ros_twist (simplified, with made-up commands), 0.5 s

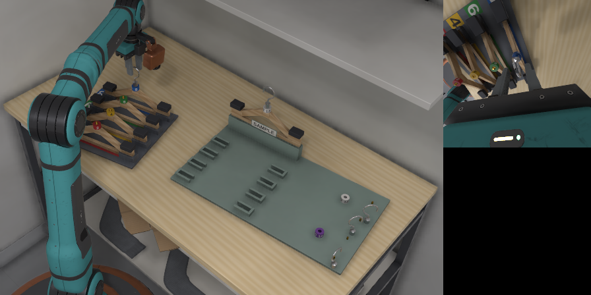R 691 180 185, 0 0 -100, 98 -18 0, 32. Camera -612 -798 1376, 65 32 -69, 46 -89 3

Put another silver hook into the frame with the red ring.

twist: {linear: {x: -0.068, y: -0.195, z: 0.018}, angular: {x: 0.00, y: -0.01, z: 0.23}}
gripper: {position: 0.032}
